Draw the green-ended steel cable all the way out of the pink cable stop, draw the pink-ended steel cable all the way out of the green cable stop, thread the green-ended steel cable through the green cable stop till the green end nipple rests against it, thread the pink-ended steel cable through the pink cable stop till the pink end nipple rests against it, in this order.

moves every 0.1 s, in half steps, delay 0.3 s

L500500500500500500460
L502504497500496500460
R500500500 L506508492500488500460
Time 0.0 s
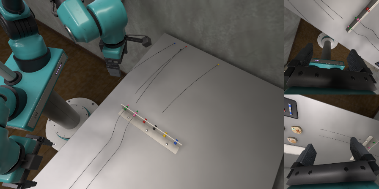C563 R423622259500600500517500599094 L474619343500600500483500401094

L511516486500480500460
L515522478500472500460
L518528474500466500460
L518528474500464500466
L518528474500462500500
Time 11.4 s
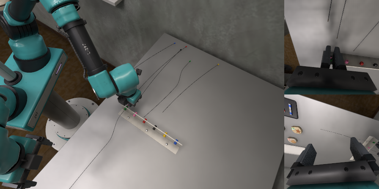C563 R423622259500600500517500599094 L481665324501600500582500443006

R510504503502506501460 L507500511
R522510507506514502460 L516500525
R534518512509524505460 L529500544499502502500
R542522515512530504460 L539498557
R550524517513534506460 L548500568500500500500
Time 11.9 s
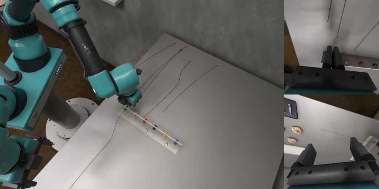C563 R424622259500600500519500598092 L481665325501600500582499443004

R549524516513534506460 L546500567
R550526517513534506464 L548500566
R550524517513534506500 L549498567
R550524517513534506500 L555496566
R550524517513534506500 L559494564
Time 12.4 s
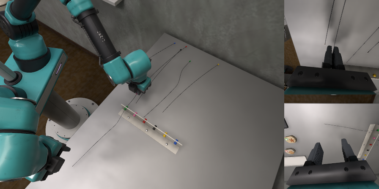C563 R435628263497599512545491589047 L492665340500600500582500442004

R550524517513534506500 L564490564
R550524517513534506500 L572488564
R550524517512534504500 L576488565
R553524517512534504500 L577492564
R552524515513534506500 L577496564502500497500
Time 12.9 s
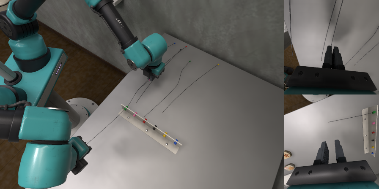C563 R449634268497597525571484568020 L507663358500600499582500442004

R552524515515534504500 L579500565504500495500
R553522517515534504500 L578504566504500495500
R553522517513534506500 L578508566503500492500
R552524515513534506500 L579512565503500492500
R552524515513534506500 L576514562505500494500
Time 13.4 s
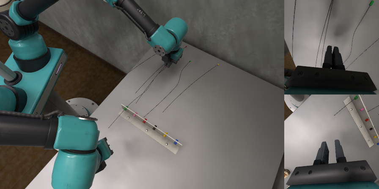C563 R463641272503593537590482540020 L528661375501600501582499442004

R552524515513534506500 L559520557504498495500
R550524517512534504500 L542526551504498495500
R550526517512534504500 L514536537504500501500
R549526518515534504500 L490542523505500504500
R545528520515534504500 L486536512503500502500
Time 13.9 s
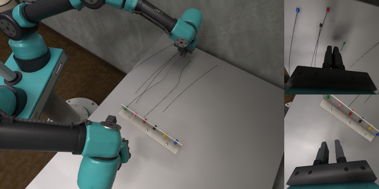C563 R477647276511588546598484507020 L548665392506600504582497443004

R541530522513534506500 L491524508502500501513
R539534525513534506500
R536534529512534504500
R532538533512534504500
R528536532512532504500
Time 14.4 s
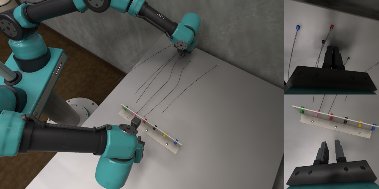C563 R490655282522583551596490474020 L548674398505600507582500443007

R521532525512526504500
R515522517508518503500
R507512508504510501500
R502502504
hold
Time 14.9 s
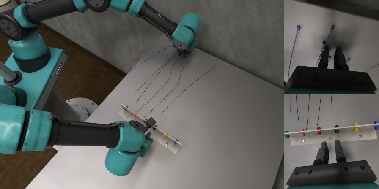C563 R498665290534578552584499446020 L548674398505600506582500443017

hold
L497492495
L493480487
L485458470
L476446456499500502495
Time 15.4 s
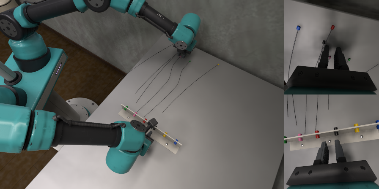C563 R499666291536577552582500443020 L548674398505600507582500443017

L465454431495500503500
L455476416491500505500
L448488405489500507500
L446496404488500509500
L449500403488500509500
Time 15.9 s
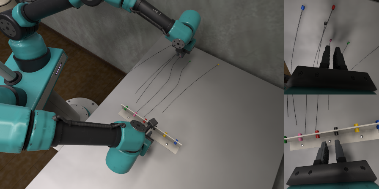C563 R499666291536577552582500443020 L543664388504600505582500443012

L449498403488500509500
L449498403488500509500
L448500405488500509500
L446500404488500509500
L448500405488500509500
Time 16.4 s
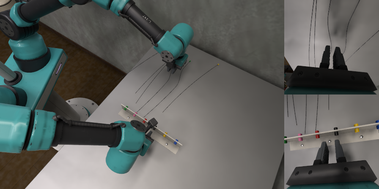C563 R499666291536577552582500443020 L528662362497600495582500443012

L450498405488500509500
L450498405489500507500
L453498412489500507500
L457500422489502507500
L469500445493500505500
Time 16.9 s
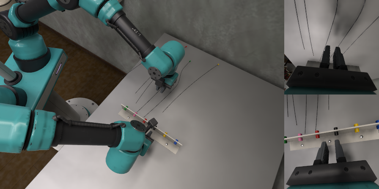C563 R499666291536577552582500443020 L514662337489598484582500443012

L480498467496500502500
L492498484
L498500496499500502500
hold
hold
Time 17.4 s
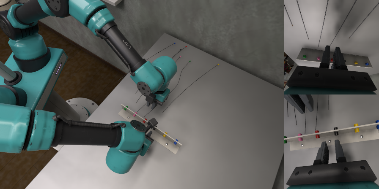C563 R499666291536577552582500443020 L504662319485596478582500443012

L502506501504504495500
L502512501509510492500
L503520500514516488500
L506526502518520484500
L506528502522522482500
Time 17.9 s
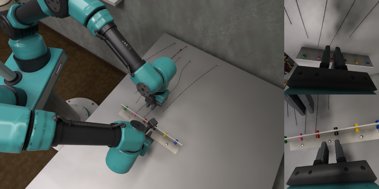C563 R499666291536577552582500443020 L504662319485597479581499442012

L503528502522520482500
L502530501513512487500
L502532501505506494500
L502524501502502497500
L500516500
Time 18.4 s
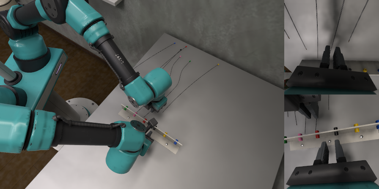C563 R499666291536577552582500443020 L505669319497600497570500428012

hold
hold
L500504500500500500487
hold
hold
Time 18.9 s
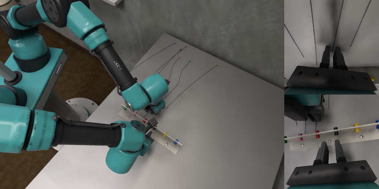C563 R499666291536577552582500443020 L505674319500600500568500426013

hold
hold
hold
L503490500500498500500
L500480503500496500500
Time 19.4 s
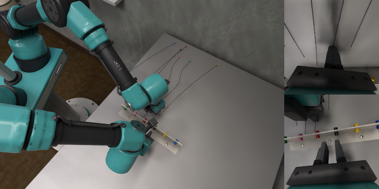C563 R499666291536577552582500443020 L505674320500600500568500426000

L480474515500492500500
L459478529500486500500
L445482538498482499500
L437488542500480500500
L439490538500482500500
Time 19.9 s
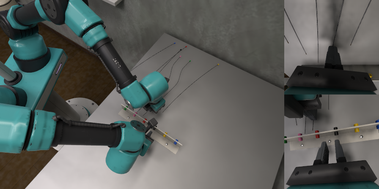C563 R499666291536577552582500443020 L504671321500600500570500429000

L447490532500484500500
L464484520499490502500
L482480506
L494486501
L498498499502500501500
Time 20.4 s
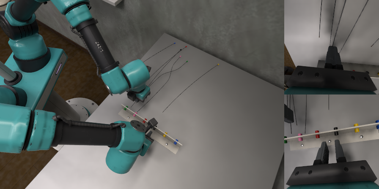C563 R499666291536577552582500443020 L489667331501600500581499441000

L500502500
hold
hold
hold
L500498497
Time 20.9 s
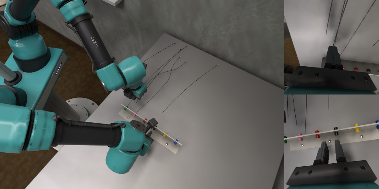C563 R499666291536577552582500443020 L486665332500600500582500442000

L501498496
L499498494
L497500495
L497500495
L497500495
L495500493
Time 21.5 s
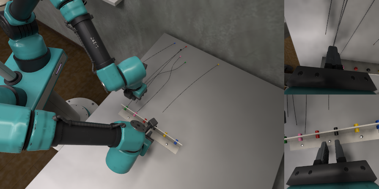C563 R499666291536577552582500443020 L486665331500600500582500442000

L493500492
L495500491
L495500491
L493500492
L493498492
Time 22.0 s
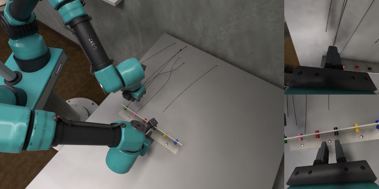C563 R499666291536577552582500443020 L485665329500600500582500442000

L495498491
L496500492
L493500492
L493500492
L495500491
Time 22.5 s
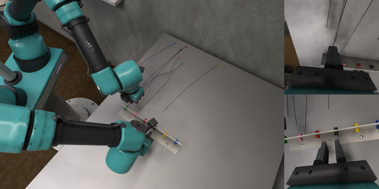C563 R499666291536577552582500443020 L483664327500600500582500442000

L495500491
L495498491
L495500493
hold
hold
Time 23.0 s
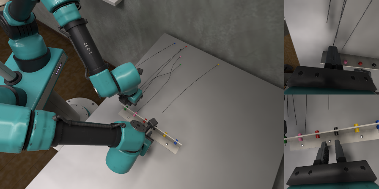C563 R499666291536577552582500443020 L482664325500600500582500442000

hold
L500500500500500500518
hold
hold
hold
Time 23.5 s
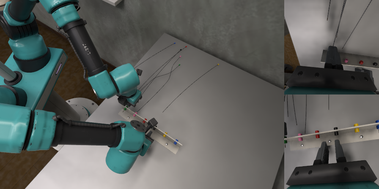C563 R499666291536577552582500443020 L481664324500600500582500442000

L502496504
L507486508
L517478521500500500495
L533476536
L552484554
